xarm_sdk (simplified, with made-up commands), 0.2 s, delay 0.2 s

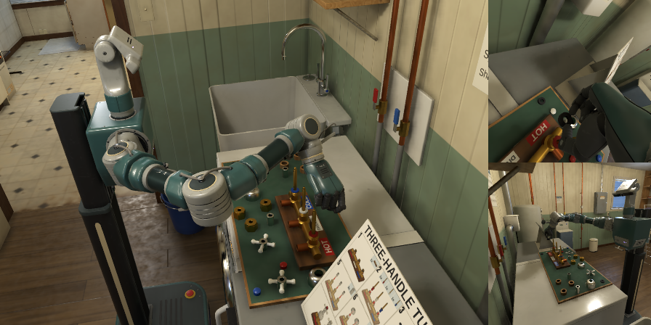R 588 -335 174, -1 0 -100, 36 -93 -1, 9, tips 17 30 107, 18 62 108, 6 45 64, -10 42 57, -21 41 52. Base. Camera 296 -1163 903, 8 83 -55, 99 -13 -6
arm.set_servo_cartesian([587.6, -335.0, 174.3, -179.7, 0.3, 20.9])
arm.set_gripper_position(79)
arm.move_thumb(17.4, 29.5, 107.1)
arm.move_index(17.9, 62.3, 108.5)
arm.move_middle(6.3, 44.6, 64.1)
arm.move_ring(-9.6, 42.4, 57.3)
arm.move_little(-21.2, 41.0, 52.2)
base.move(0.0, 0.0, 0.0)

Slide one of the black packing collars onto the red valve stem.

arm.set_servo_cartesian([547.4, -336.3, 185.4, -179.6, 0.1, 28.5])
arm.set_gripper_position(0)
arm.move_thumb(17.9, 32.6, 105.0)
arm.move_index(18.9, 56.7, 106.0)
arm.move_middle(6.3, 44.7, 64.1)
arm.move_ring(-9.7, 42.6, 57.2)
arm.move_little(-20.9, 41.0, 52.1)
